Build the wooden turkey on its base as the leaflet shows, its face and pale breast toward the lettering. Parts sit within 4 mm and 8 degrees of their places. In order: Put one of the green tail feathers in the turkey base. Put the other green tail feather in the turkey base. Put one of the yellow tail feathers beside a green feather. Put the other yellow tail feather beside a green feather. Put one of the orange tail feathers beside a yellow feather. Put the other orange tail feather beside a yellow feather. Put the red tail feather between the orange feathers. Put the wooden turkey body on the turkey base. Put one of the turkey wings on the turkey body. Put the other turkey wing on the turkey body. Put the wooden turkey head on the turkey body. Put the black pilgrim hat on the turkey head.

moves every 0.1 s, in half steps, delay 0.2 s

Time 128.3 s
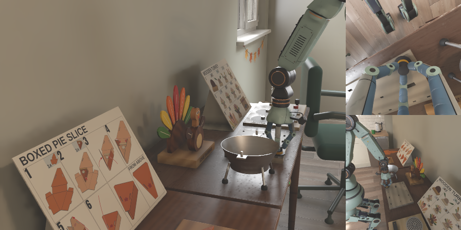C516 R590623571500600500401500486023t500480647i517510647m483510647e628487542

hold
Ri475485483
Rt500520489m525485483
R500498500
R500482500
R496460502
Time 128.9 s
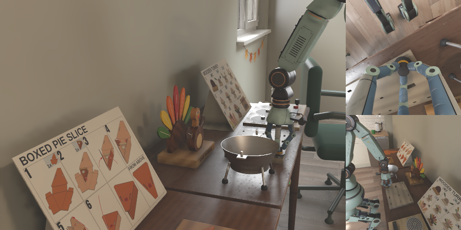C516 R590623571500600500401500486021t500482646i516509646m484510646e628487542

R484438509
R470424516
R454422521
R439426522
R427434520
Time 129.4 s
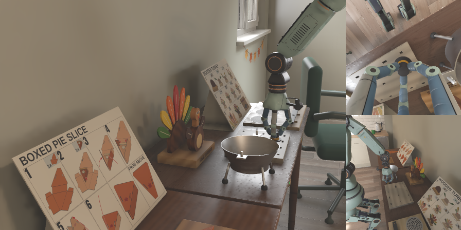C516 R584606574499600500401499486021t500482646i516509646m484510646e636484537

R422442516498502501500
R417442511
R417442507498502501500
R415444503500502500500
R416446501500502500500
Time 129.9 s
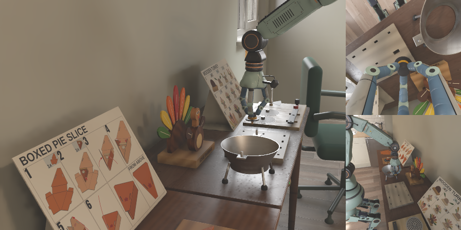C516 R562589578499600499401499488021t500482646i516509646m484510646e630486540

R416446501498502501500
R415446503499504503500
R415450503
R413452504
R412462510500502500500
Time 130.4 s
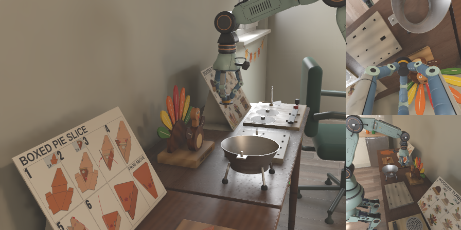C516 R539574578499600499400499490021t500482646i516509646m484510646e617492544

R415476515
R425498516
R445516517
R468524513
R489524506
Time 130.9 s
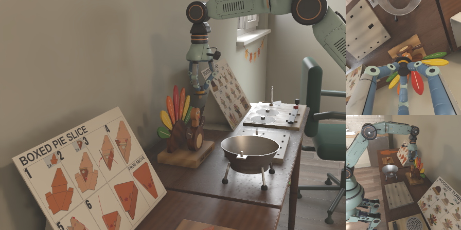C516 R518569582500600499400500491021t500482646i516509646m484510646e599506550

R498514501
hold
hold
Rm525484483
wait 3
R500510500
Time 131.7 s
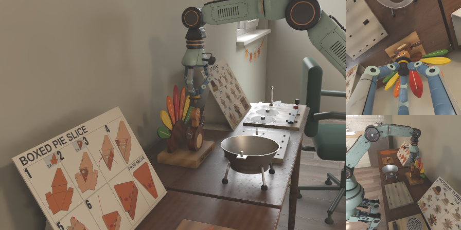C516 R517573583499600499400499491021t500482646i516509646m484509646e598507550

R499518498
R499518498
R502514499
R500512500
R497510504
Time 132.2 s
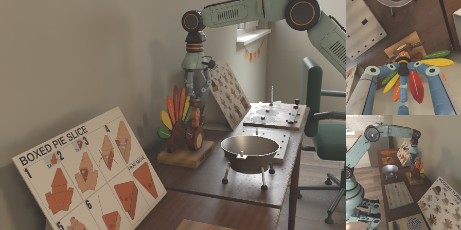C516 R517576582499600499400499491021t500482646i516509646m484509646e597507550

R497510504
R499510503
R500506500
hold
hold
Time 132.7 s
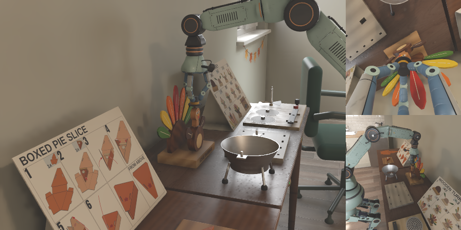C516 R516579583499600499400499491021t500482646i516509646m484509646e597508551

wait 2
R500506500
R500512500
R500512500
R500510500
hold
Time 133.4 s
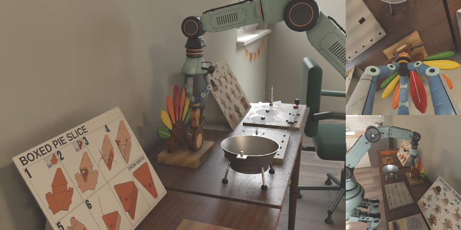C516 R516581583499600499400499491021t500482646i516509646m484509646e597508551

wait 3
Rt500521489m524483483
hold
hold
Rt500511495i487492493m513491493
Rt500500499i500499500m501500500
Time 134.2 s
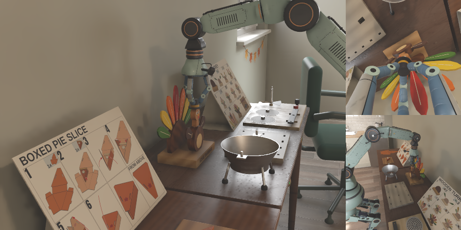C516 R516581583499600499400499491021t500482646i516509646m484509646e597508551

Rt500498500i502501500m498501500
Rt500496500i503502500m497502500
Rt500494500i505503500m494503500
Rt500493500i506504500m494503500
Rt500496500i504502500m496502500
hold
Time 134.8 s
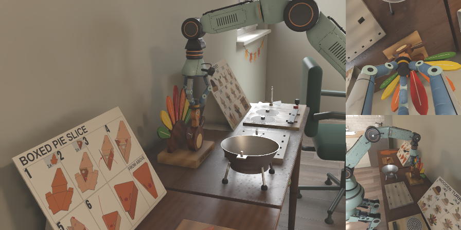C516 R516581583499600499400499491034t500475646i521512646m478512646e597508551

hold
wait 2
R500482500t500488500i511506500m489506500
R500460500t500487500i512507500m489507500
R500438500m490506500
R502426499
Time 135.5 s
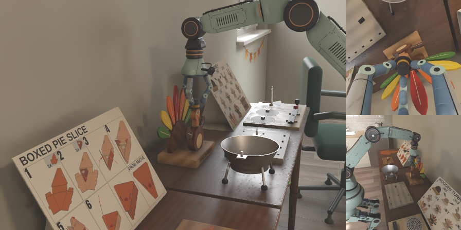C516 R516579583499600499400499491048t500467646i527515647m473516647e597507551

R502428499
R501440502
R501456502
R500472500
R500486500
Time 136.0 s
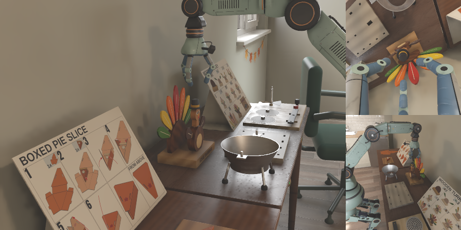C516 R516560583499600499400499491064t500460646i535520646m465520647e597508551

hold
hold
R500500500
hold
hold
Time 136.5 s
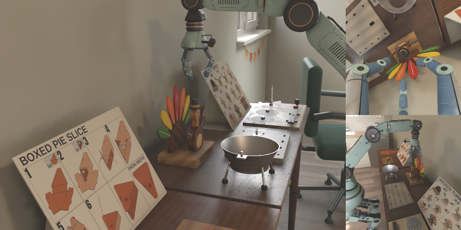C516 R516558583499600499400499491064t500460646i535520646m465520647e597508551

hold
hold
hold
hold
hold
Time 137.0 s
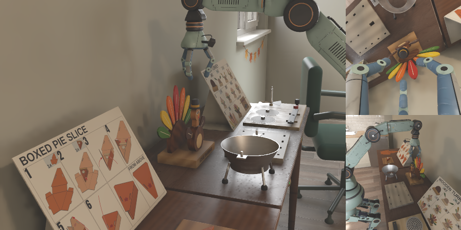C516 R516558583499600499400499491064t500460646i535520646m465520647e597508551

done
